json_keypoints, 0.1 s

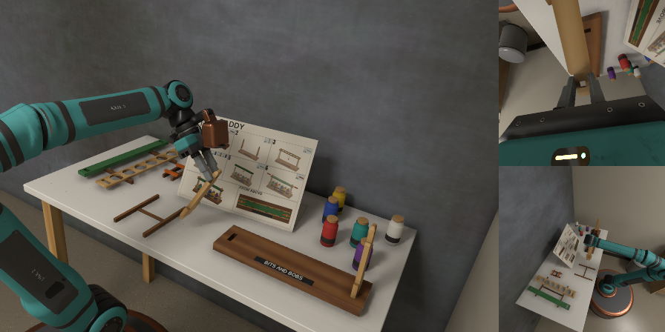R 355 -154 224, 3 -61 -79, 100 4 1, 23. Camera -428 -718 735, 78 45 -44, 54 -84 10
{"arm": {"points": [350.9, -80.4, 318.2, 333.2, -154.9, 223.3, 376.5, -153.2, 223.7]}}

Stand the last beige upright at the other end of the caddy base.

{"arm": {"points": [362.5, -84.7, 319.3, 356.8, -177.1, 242.3, 376.8, -176.3, 242.4]}}
